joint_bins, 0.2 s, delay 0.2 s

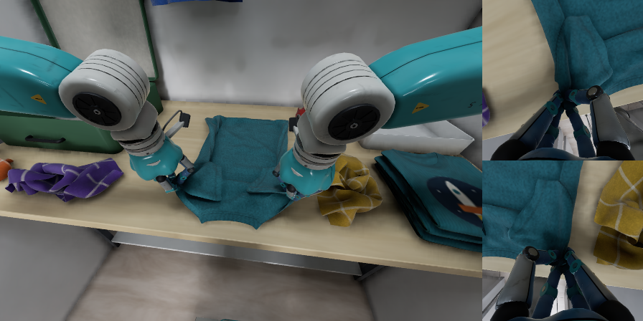R joints 65 29 -88 105 -127 76 41, 383 -79 864, 20 0 -98, -59 -80 -12, 5, tips 0 -12 119, 11 0 129, 0 6 128, -2 0 126. L joints 54 45 -79 112 -131 76 16, 390 173 862, 20 -1 -98, 39 -92 9, 3, tips 0 12 118, 5 0 127, 0 -4 127, -5 0 122. Torso joints 545. Base. Head 5 42. Camera 160 7 1145, 74 7 -67, 9 -100 0

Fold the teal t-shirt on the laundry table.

122 126 125 131 127 127 131 0 128 128 128 128 128 128 128 128 128 128 128 128 122 127 124 132 126 130 132 0 128 128 128 128 128 128 128 128 128 128 128 128 128 128 128 128 128 128
